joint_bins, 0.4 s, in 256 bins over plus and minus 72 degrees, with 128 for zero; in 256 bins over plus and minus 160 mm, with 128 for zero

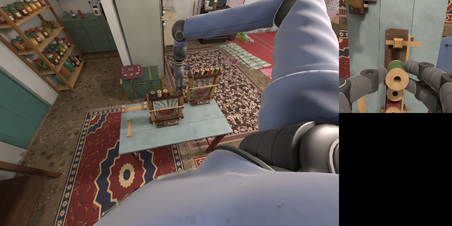R joints 108 52 -117 110 -75 6 -22, 713 -355 424, -1 0 -100, -98 21 1, 23, tips 0 -24 176, 15 22 178, -15 22 178. Torso joints 908. Base. Head -23 53. Camera 125 -37 995, 54 -23 -81, -40 -92 0

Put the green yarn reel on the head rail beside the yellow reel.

127 128 128 127 128 128 128 14 128 128 128 128 128 128 128 128 128 128 128 128 128 128 128
